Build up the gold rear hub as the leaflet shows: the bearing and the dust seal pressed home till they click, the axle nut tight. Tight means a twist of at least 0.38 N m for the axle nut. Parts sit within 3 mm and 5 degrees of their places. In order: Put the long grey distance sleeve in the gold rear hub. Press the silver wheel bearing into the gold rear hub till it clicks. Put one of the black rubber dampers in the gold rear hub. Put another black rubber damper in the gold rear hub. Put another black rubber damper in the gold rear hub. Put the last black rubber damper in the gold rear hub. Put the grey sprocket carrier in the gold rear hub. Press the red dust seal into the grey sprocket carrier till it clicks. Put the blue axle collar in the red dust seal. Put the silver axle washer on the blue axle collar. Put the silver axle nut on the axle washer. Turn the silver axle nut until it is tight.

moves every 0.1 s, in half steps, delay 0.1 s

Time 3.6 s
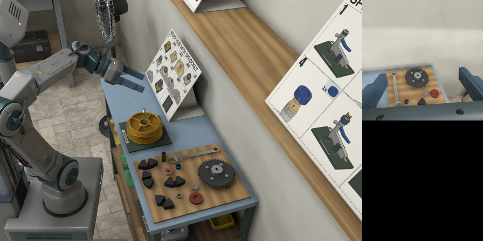C541 R474696521590543495508473404110e386668443

hold
B496500500
B486500500
B471500500
B457500500
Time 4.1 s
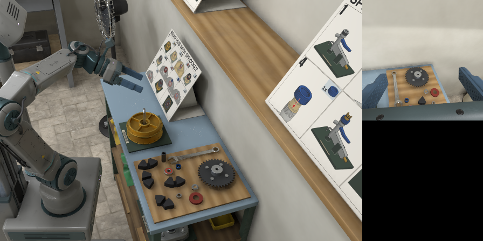C541 R469696521590543495508473404110e381668443

B446500500
B439500500
B435500500
B434500500
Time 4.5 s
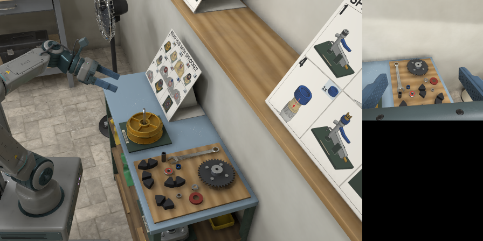C541 R445696521590543495508473404110e357668442

B438500500
B446500500
B457500500
B469500500
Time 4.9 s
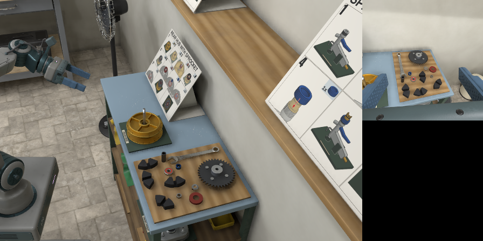C541 R422695520590543495508473404110e334668441

B484500500
hold
hold
hold
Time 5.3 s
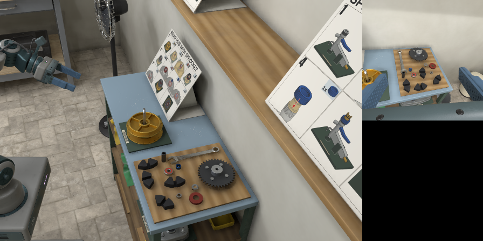C541 R419696520590543495508473404110e330668441

hold
hold
hold
hold
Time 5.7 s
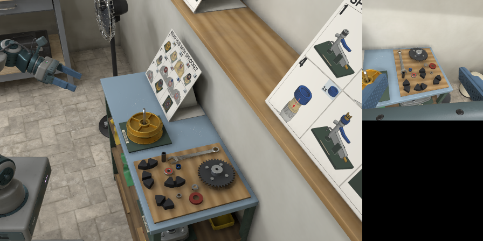C541 R418696520590543495508473404110e330668441

hold
R501502501
R507508507500498503500
R519516515502498504500
R533528526502496507500
R543540536502494510500
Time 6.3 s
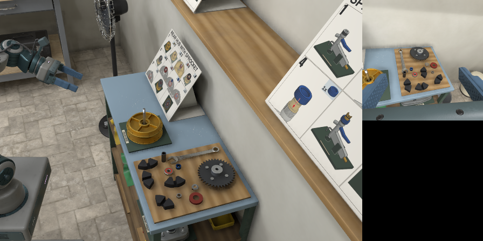C541 R421698522589545496509474404110e332667444

R554552542505492513500
R562564548506490514500
R568576550506490517500
R575586552506492517500
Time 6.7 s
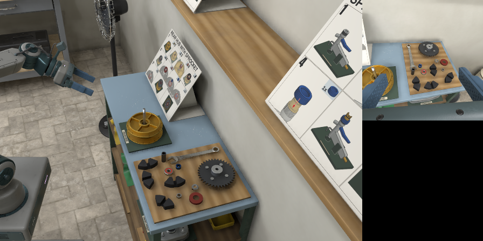C541 R432709531585553503517477404110e339663456

R581594549509492517500
R583602543510492515500
R584606536510492515500
R584608527509492514500
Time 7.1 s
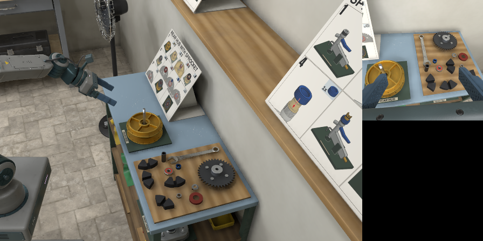C541 R449729540577562510524485404110e350662474

R584606519510494512500e559512597
R582604509512496508500e554520600
R576596503511496505500e550528602
R575590491509496505500e551534598
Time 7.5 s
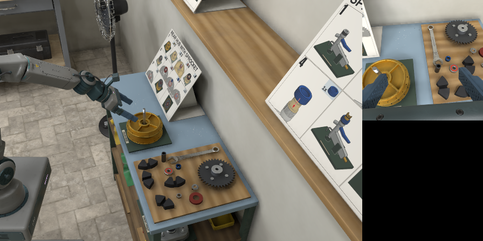C541 R466751543572567517528494404110e362665494

R572576482509494503500
R564566478507494498500e544542588
R557556477506494497500e536546587
R550546479503494497500e531548581
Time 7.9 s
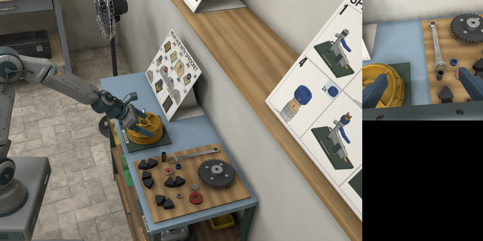C541 R479767539570568523531500405110e371673511

R543536478501494496500e529546568
R535528478501494496500e524544559
R529520481503494494500e520540549
R522514485501494496500e517536541
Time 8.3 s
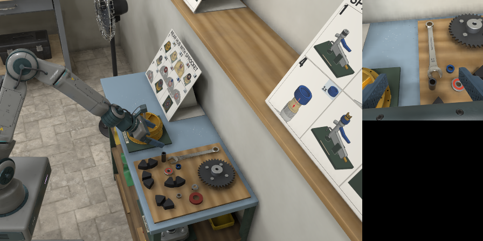C541 R488774535570566527535500406110e376682523

R518510487500494497500e512528531
R513504493e509520522
R507504496
hold
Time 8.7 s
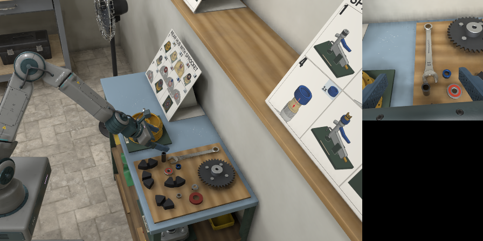C541 R491776533571564529538500408110e378687528

hold
hold
R503514500501500499460
R506532503500500497460
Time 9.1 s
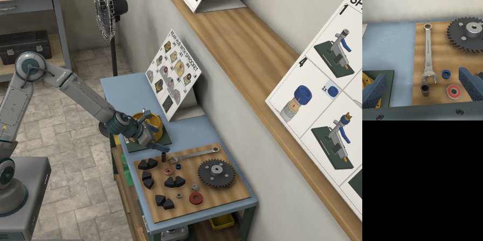C541 R491776532571564529538500408110e379687529

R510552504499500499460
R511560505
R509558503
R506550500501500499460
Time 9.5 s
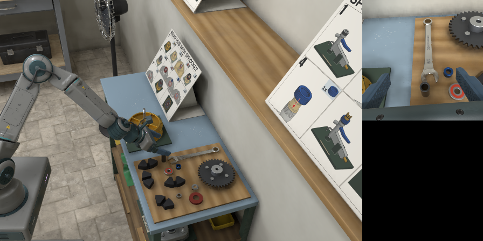C541 R493787533571564529538499408072e384697536

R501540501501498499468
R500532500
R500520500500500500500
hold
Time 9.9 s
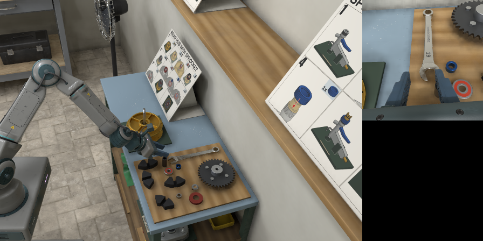C541 R494794533572563530539500408038e386702540

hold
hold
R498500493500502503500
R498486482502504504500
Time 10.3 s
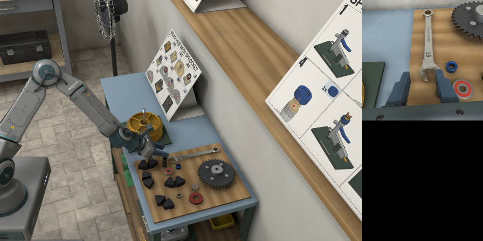C541 R494794533572562530539499408038e385702540

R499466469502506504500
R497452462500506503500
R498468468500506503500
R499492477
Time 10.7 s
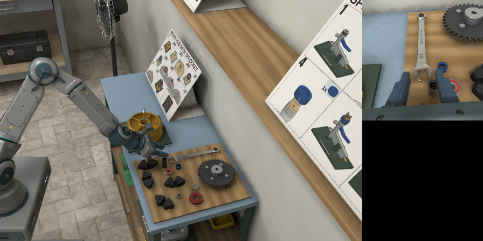C541 R493787527572564527535500406038e384695534

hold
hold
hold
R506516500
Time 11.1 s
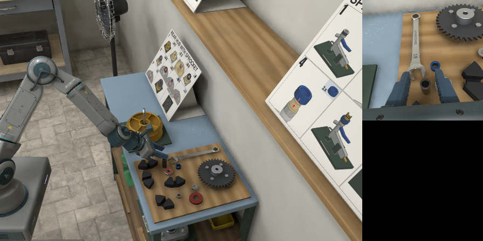C541 R493787525572564527534500406038e385695534

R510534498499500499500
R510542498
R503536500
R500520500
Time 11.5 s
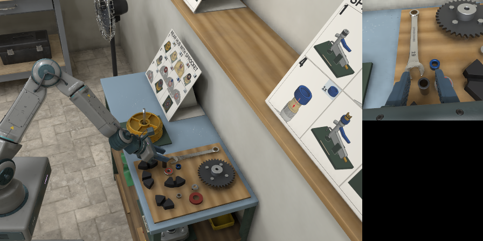C541 R495793525572564526534500406038e388701537

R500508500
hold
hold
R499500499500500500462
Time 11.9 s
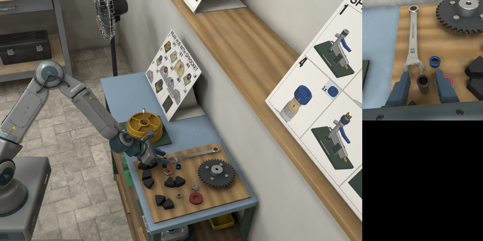C541 R495795525572564526534500406038e389702538

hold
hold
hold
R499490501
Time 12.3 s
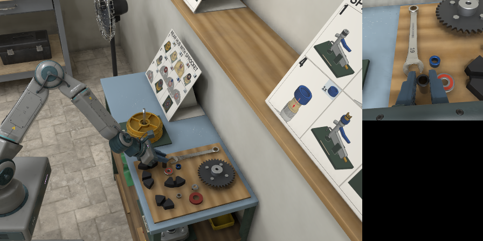C541 R494795525572564526534500406019e389702538

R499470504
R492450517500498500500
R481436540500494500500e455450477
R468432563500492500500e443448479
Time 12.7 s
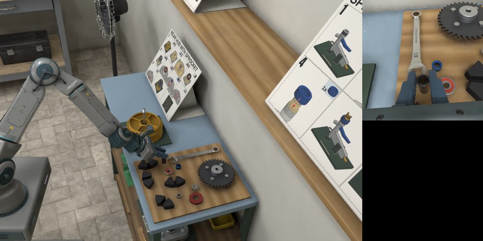C541 R493787529572564527536500407019e383695535

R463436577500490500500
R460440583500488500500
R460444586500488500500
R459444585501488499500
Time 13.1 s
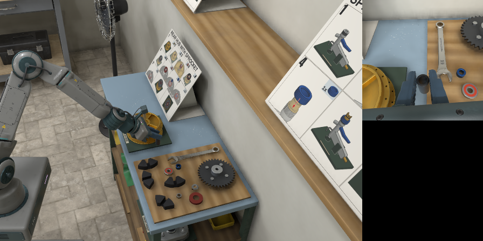C541 R485774545569564533543499410019e372685529

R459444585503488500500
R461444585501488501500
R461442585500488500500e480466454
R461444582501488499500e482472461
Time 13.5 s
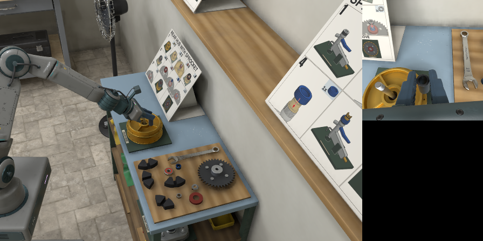C541 R477763563567564539550500414019e366677520

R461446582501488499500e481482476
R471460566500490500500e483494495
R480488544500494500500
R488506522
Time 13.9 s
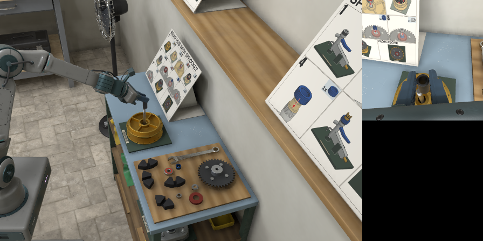C541 R471756576564564543556500417019e363675518

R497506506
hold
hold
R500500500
